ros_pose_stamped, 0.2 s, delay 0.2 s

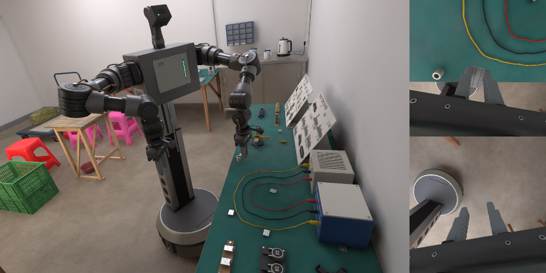R 414 -333 217, 0 0 -100, 56 -83 0, 33. L 539 63 126, 1 0 -100, 31 -95 0, 21. Base. Camera 1200 -705 780, -69 55 -46, 67 73 -13
right_pose: {position: {x: 0.4144, y: -0.3330, z: 0.2165}, orientation: {x: -0.955, y: -0.295, z: -0.001, w: 0.002}}
right_gripper: {position: 0.0330}
left_pose: {position: {x: 0.5386, y: 0.0633, z: 0.1262}, orientation: {x: 0.987, y: 0.159, z: 0.005, w: 0.002}}
left_gripper: {position: 0.0210}
base: {forward: 0.0000, left: 0.0000, turn_left: 0.000}

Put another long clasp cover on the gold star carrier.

right_pose: {position: {x: 0.4144, y: -0.3325, z: 0.2167}, orientation: {x: -0.955, y: -0.295, z: -0.001, w: 0.001}}
left_pose: {position: {x: 0.5107, y: 0.1564, z: 0.1589}, orientation: {x: 0.981, y: 0.194, z: 0.001, w: -0.002}}
left_gripper: {position: 0.0000}
